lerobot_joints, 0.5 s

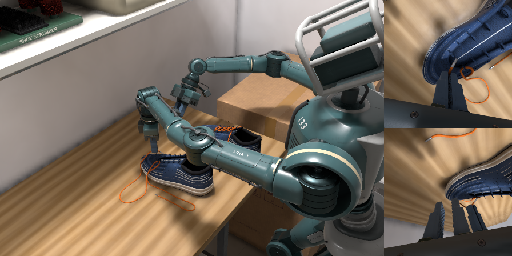R joints 83 38 -81 73 108 -64 -34, 601 -132 145, 18 58 -80, -90 42 10, 14. L joints 86 -7 -80 30 79 -93 63, 609 17 109, -1 1 -100, -46 89 1, 3. Torso joints 372. Base. Camera 24 884 919, 37 -73 -57, -90 -43 -3
{"right_j1.pos": 82.7, "right_j2.pos": 38.1, "right_j3.pos": -80.6, "right_j4.pos": 73.0, "right_j5.pos": 107.5, "right_j6.pos": -64.4, "right_j7.pos": -33.8, "right_grip.pos": 13, "left_j1.pos": 86.3, "left_j2.pos": -6.5, "left_j3.pos": -80.1, "left_j4.pos": 29.7, "left_j5.pos": 79.1, "left_j6.pos": -92.5, "left_j7.pos": 63.0, "left_grip.pos": 3, "t1.pos": 372.3, "forward.pos": 0.0, "left.pos": 0.0, "turn_left.pos": 0.0}

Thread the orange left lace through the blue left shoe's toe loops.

{"right_j1.pos": 82.4, "right_j2.pos": 38.1, "right_j3.pos": -80.7, "right_j4.pos": 73.5, "right_j5.pos": 107.3, "right_j6.pos": -63.9, "right_j7.pos": -33.5, "right_grip.pos": 13, "left_j1.pos": 86.1, "left_j2.pos": -6.7, "left_j3.pos": -80.2, "left_j4.pos": 29.7, "left_j5.pos": 79.0, "left_j6.pos": -92.3, "left_j7.pos": 63.0, "left_grip.pos": 0, "t1.pos": 372.3, "forward.pos": 0.0, "left.pos": 0.0, "turn_left.pos": 0.0}
